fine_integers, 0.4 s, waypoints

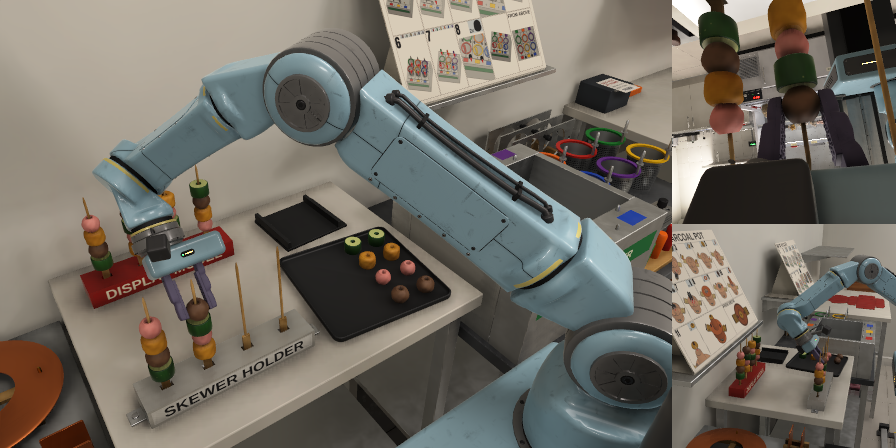R 464 334 151, -65 0 -76, 0 -100 0, 28. Base. Camera -94 481 669, 67 -47 -57, -57 -82 0
46357,33440,15111,29470,-64,-10835,2815,0,0,0

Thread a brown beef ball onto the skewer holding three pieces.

46352,33458,15130,29481,-54,-10816,3918,-1,2,0
